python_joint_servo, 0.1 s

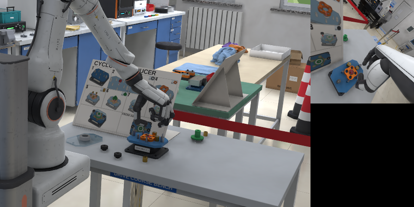R joints 9 5 130 -68 41 88, 525 -173 955, 0 0 -100, 45 -89 0, 20, tips 24 37 154, 24 95 157, 9 62 105, -14 57 94, -31 55 85. Torso joints 536. Base. Camera -1169 -852 1565, 89 36 -27, 39 -92 7
arm.servo_j([0.165, 0.085, 2.263, -1.178, 0.717, 1.539])
arm.gripper.move(0.020)
arm.move_thumb(0.024, 0.037, 0.154)
arm.move_index(0.024, 0.095, 0.157)
arm.move_middle(0.009, 0.062, 0.105)
arm.move_ring(-0.014, 0.057, 0.094)
arm.move_little(-0.031, 0.055, 0.085)
torso.move(0.536)
base.move(0.000, 0.000, 0.000)

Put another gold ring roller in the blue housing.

arm.servo_j([0.145, 0.097, 2.298, -1.217, 0.824, 1.684])
arm.move_thumb(0.024, 0.038, 0.154)
arm.move_little(-0.030, 0.056, 0.084)
